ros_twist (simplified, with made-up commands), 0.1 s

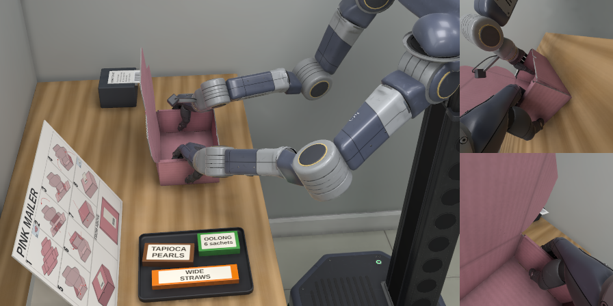R 586 -243 27, 23 -10 -97, 30 -94 16, 4, tips 16 38 123, 21 60 124, 4 55 125, -12 55 121, -27 55 110. L 571 -12 28, 40 -22 -89, -1 97 -24, 7, tips 15 -33 123, 21 -54 123, 5 -57 124, -12 -57 122, -28 -60 110. Base. Camera 590 1273 1080, -8 -79 -61, -100 9 1

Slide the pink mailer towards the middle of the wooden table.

right_twist: {linear: {x: -0.004, y: -0.006, z: 0.002}, angular: {x: -0.08, y: -0.06, z: -0.06}}
right_gripper: {position: 0.000}
right_thumb: {thumb_x: 0.000, thumb_y: 0.000, thumb_z: 0.000}
right_index: {index_x: 0.000, index_y: 0.000, index_z: 0.000}
right_middle: {middle_x: 0.000, middle_y: 0.000, middle_z: 0.000}
right_ring: {ring_x: 0.000, ring_y: 0.000, ring_z: 0.000}
right_little: {little_x: 0.000, little_y: 0.000, little_z: 0.000}
left_twist: {linear: {x: -0.011, y: -0.002, z: -0.024}, angular: {x: 0.23, y: -0.24, z: 0.07}}
left_gripper: {position: 0.000}
left_thumb: {thumb_x: 0.000, thumb_y: 0.000, thumb_z: 0.000}
left_index: {index_x: 0.000, index_y: 0.000, index_z: 0.000}
left_middle: {middle_x: 0.000, middle_y: 0.000, middle_z: 0.000}
left_ring: {ring_x: 0.000, ring_y: 0.000, ring_z: 0.000}
left_little: {little_x: 0.000, little_y: 0.000, little_z: 0.000}
cmd_vel: {linear: {x: 0.000, y: 0.000}, angular: {z: 0.00}}
